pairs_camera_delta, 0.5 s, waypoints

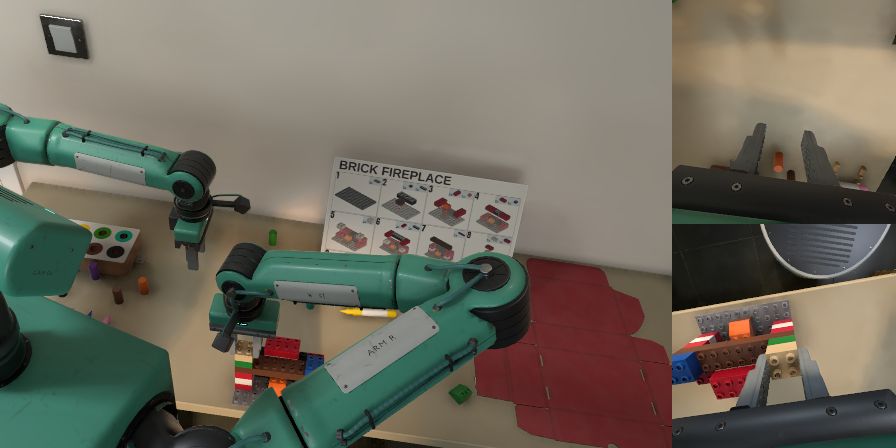R -163 223 1045, -11 72 69, -99 -13 -1, 30. L -283 64 1183, -12 72 68, -9 68 -73, 39. Base. Camera 1012, 11 -72 -68

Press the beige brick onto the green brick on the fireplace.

R: position x=+0 y=+0 z=+0 rotation rx=-0.3 ry=-0.8 rz=+0.0 grip=+10 | L: position x=+0 y=+0 z=-1 | base forward=+0 left=+0 turn_left=+0.0
